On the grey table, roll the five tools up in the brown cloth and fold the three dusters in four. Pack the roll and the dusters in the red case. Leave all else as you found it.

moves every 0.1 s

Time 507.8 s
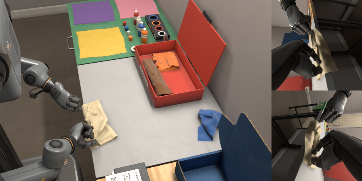C545 R462733417567570526474488596007t516530623i525563626m506544570r487539562e379667329 L442734461566570528451512586007t517470624i525437626m506456572r487459562e321684502

R501501498i501512499m500500506r500500506 L499501503500500500500m500500505r500501505e498499498
R501501498t500495500 L499500503m500500502r500501504e498499498
R501500498 L499500503e498498497
R501500498 L499500502e498498497
R501500498 L499500502e498499498
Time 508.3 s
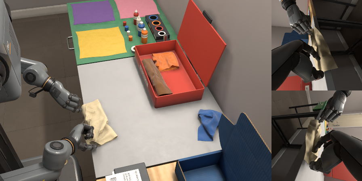C545 R462733416566570526475488596019t517522623i526570624m506544575r487540567e379667329 L441734463566570528451512586018t516477624i526430625m506456575r487460567e320683501

R501500498 L499500502e498499498
R501500498 L499500502e498498498
R500500497 L499500502e498498497
R499498496 L497498502e496496497
R497495496 L494496501e493494496
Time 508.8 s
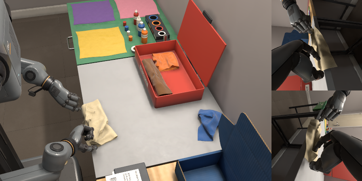C545 R462733414566570526475488596019t517522623i526570624m506544575r487540567e378666329 L440733464566570528451512586018t516477624i526430625m506456575r487460567e318681500

R494492495 L492493500e490491494
R493490493 L490490500e489489495
R492487495 L491486499e490489495
R493485497 L493485499e491490494
R496483499 L496484499
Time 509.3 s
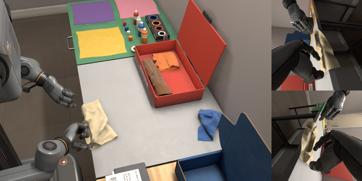C545 R459727412566570526475488596019t517522623i526570624m506544575r487540567e373660327 L436727463566570528451512586018t516477624i526430625m506456575r487460567e313676497

R498483499 L498483499
R499485499 L499484499
R500488500 L500488500
R500493501 L500493500
L500498500
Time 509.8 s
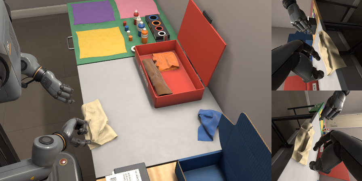C545 R458719412566570526475488596019t517522623i526570624m506544575r487540567e374654324 L435720463566570528451512586018t516477624i526430625m506456575r487460567e310673493

R500499500
hold
R500500500
R500501500
Re498500503 Le502497505
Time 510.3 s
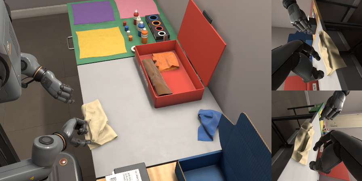C545 R458719412566570526475488596019t517522623i526570624m506544575r487540567e374654324 L435720463566570528451512586018t516477624i526430625m506456575r487460567e310673493

R500501500e498499505 L500501500e503494507
Re498498506 Le504491507
Re498497506 Le504490507
Re498495507 Le505489508
Re498495508 Le506488509
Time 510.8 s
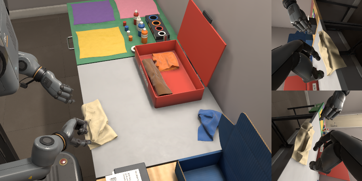C545 R458719412567570526475488596019t517522623i526570624m506544575r487540567e372653328 L435720463566570528451512586018t516477624i526430625m506456575r487460567e312668497

Re498494509 Le507487509
Re498493509 Le507487509
Re498493509 Le507487510
Re498493509 Le508488509
Re499493508 Le507488508
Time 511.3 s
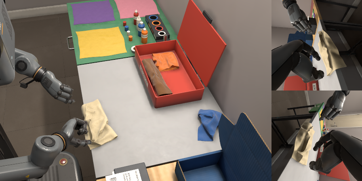C545 R458720412567570526474488596019t517522623i526570624m506544575r487540567e371649333 L435720463566570528450512586018t516477624i526430625m506456575r487460567e316661502

Re500494507 L500500500e507490507
R500500499e499495506 Le506491506
R500499499e500495505 L500499500e504493504
Re500497503 Le503495502
L500499500
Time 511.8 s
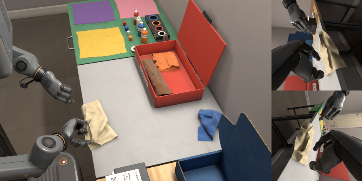C545 R458719412567570526475488596019t517522623i526570624m506544575r487540567e370646336 L435720463566570528450512586018t516477624i526430625m506456575r487460567e319656505

hold
hold
hold
R502499501500501501500 L502499500499499501500
R504499503499502503500 L504499500498498503500
R506499506498503507500 L507498500497497506500e499502473
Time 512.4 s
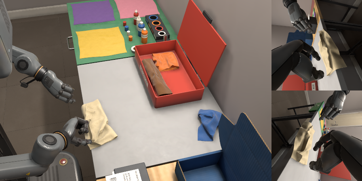C545 R459719412564573524477489597019t517522623i526570624m506544575r487540567e372646334 L436720463563572528448512585018t516477624i526430625m506456575r487460567e319657502

R509499508498505510500 L510497501496496508500e500503462
R512498510497506512500 L514497501495495510500e505505457
R513498511497507513500 L514497501494494511500e510507460
R511498509497507513500e576473480 L513498502495494510500e512506466
R509498507498506512500e553481493 L511499502496495509500e513506474
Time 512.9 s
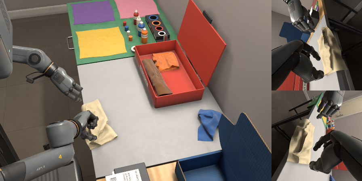C545 R465719417549586512491492599019t517522623i526570624m506544575r487540567e406636321 L443720464545585526438509578018t516477624i526430625m506456575r487460567e322660482

R508498507499506511500e527497501 L510498502495495509500e515507482
R508498509498507512500e508513507 L510498502494495510500e518510487
R509499509498509513500e501521510 L512498502494494510500e521512490
R512500508499511513500 L514499501493492510500e521513494
R512501508500512512500 L514501502493491510500e521513498
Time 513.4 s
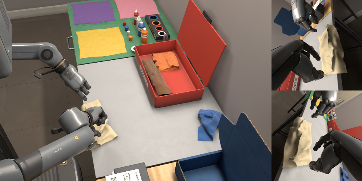C545 R470719421530595503509494599019t517522623i526570624m506544575r487540567e413642325 L449719464526595519428506569018t516477624i526430625m506456575r487460567e333665475

R512502510501513511500 L515502502493491509500e522512501
R511503510501513510500 L514503502492491508500e522512503
R509504509501513510500 L513505502492491508500e521512506
R509506507501513510500 L512506502492491508500e521512513
R509507506501512510500 L511507502492491508500e519511515
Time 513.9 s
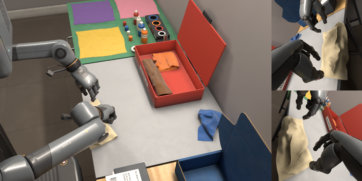C545 R475722425510599499534497594019t517522623i526570624m506544575r487540567e414653333 L455722465508599507416502554018t516477624i526430625m506456575r487460567e345672478

R507509505501512510500 L509510502493491508500e517509513
R505513503501510508500 L506515501495493506500e512507515
R502517501500506505500 L503518500497496503500e508505518
R501518500500503502500 L501518500498499501500e505504521
R500517500 L500516500e503503521
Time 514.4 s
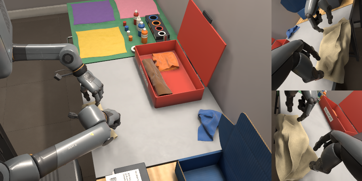C545 R476731426499600499546501589019t517522623i526570624m506544575r487540567e415659338 L458731465499600500412499547018t516477624i526430625m506456575r487460567e351676488

R500513501 L500512501500500500500e502502517
R500508500 L499507501e502501511
L499503500e501500506
hold
R500500500
L500500500
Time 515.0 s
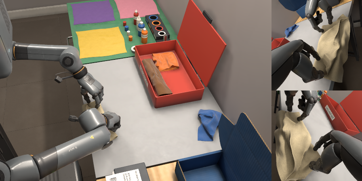C545 R476734427500600499546501589019t517522623i526570624m506544575r487540567e414660340 L457734465499600500411499546018t516477624i526430625m506456575r487460567e352676493

hold
L500501500
R500501500
L500501500
R500501500 L500501500
R500502500 L500502500
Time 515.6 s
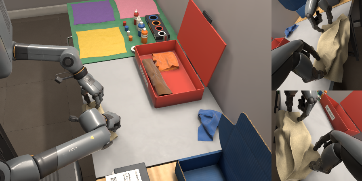C545 R476734427500600499546501589019t517522623i526570624m506544575r487540567e414660340 L457734465499600500411499546018t516477624i526430625m506456575r487460567e352676493

hold
R500501500t500502500 L500501500
R500501500t501506499i500496499m500500499r500500499 L500501500
Rt501509499i500492499m500500497r500500497 L500502500
R500501500t500508499
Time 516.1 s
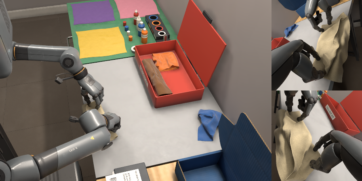C545 R476735427500600499546501589012t517527623i525566624m506544574r487540566e414660340 L457735465499600500411499547018t516477624i526430625m506456575r487460567e352677493

R500502500t500505499m500500497r500500497 L500501500
Rt499493501i500506501m500500502r500500502 L500501500
Rm500500503 L500501500
Rr500500503
hold
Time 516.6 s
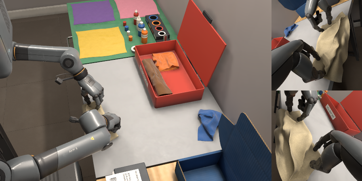C545 R476735427500600499546501589017t516523624i526569625m506544575r487540567e414661340 L457736465499600500411499547018t516477624i526430625m506456575r487460567e352677493

Li500500499
hold
R499501501 L500501501
R498502501500501500500 L501501502500501500500
R497502502500503500500 L502501505500502500500
R497501504500505500500 L503502507500503500500
R497501505500506500500 L503501508500503500500t501500500i500500501
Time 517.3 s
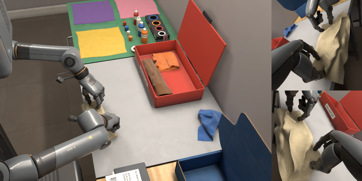C545 R475736428500600499550501587017t516523624i526569625m506544575r487540567e412662341 L458736467500600500413500549018t516478624i526430624m506456575r487460567e353677495

R496501505500506500500t501499500 L503501509500503500500
R495501504500506500500 L504502509500504500500
R496501505500506500500 L504502509500504501500
R496501505500507500500 L504502510501503501500
R496501505500507500500i500501500 L504502510501503500500
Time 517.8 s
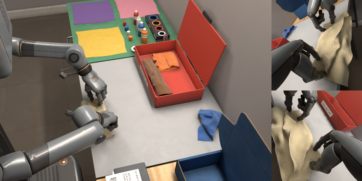C545 R473736430500600499560501580018t517522623i526569625m506544575r487540567e406665345 L460736472500600500416499555018t517478624i526430625m506456575r487460567e356677500

R496501504500505500500i500501501 L503502509500503500500i500499500
R496501504500504500500 L503502507500503500500
R498501503500503500500 L502501505
R499502502500502500500i500501500 L501501503500501501500
L501501502
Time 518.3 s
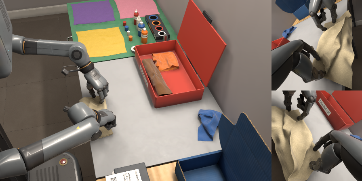C545 R471736432500600500566500575018t517522623i526569625m506544575r487540567e402667347 L462736475500600500419500558018t517478624i526430625m506456575r487460567e358678503

hold
Rt501501500
hold
hold
R500498500t500497500i500505500 L500498500t499503500i500497500e500499504
R500494500t500490501i501512500e493502504 L500494500t500508500i501491500e500499508
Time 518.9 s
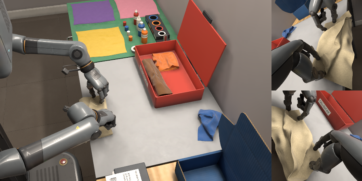C545 R471735432500600499566501575021t517521623i526573625m506544575r487540567e402667347 L462735475499600500419499558021t517479624i526428625m506456575r487460567e359677504

R500487500t500486500i501514500e488504508 L500486500t499512500i501487500e500499506
R499481500t500490500i501508500e484504508 L499480500500499499500t500510500i501491500
R497480498503503497500e475502508 L496480500498495496500
R495483496506506494500e464498508 L492484501496491493500
R490486493507507492500e457493508 L486487502496490491500
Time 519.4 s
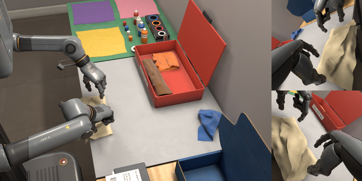C545 R470726431505600506570492571038t517509624i527583625m506544575r487540567e389668351 L460726475507600497414508550037t517490624i527417625m506456575r487460567e352676503

R487487490507507491500e453489507 L482489502496489490500
R485490489508507491500e454485505 L480492502495489490500
R484492489508508491500e459481503 L479495501495489491500
R484496490507508491500e466480500 L480497499495489491500
R484499492507507490500e474480495 L482499498496489490500
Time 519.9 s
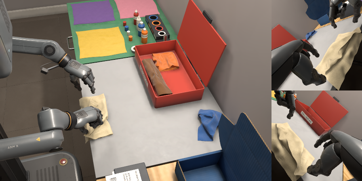C545 R462721426524595518576470557038t517509624i527583625m506544575r487540567e366659353 L449722475526596492409528530037t517490624i527417625m506456575r487460567e332668497

R484502493507507490500e484480488 L483503498497490489500
R484504493506507490500 L483505497498491488500
R483506493506507489500 L482507498498491488500
R483507494506507489500 L483508498498491488500
R483508494506507490500e510493484 L484509498498491487500
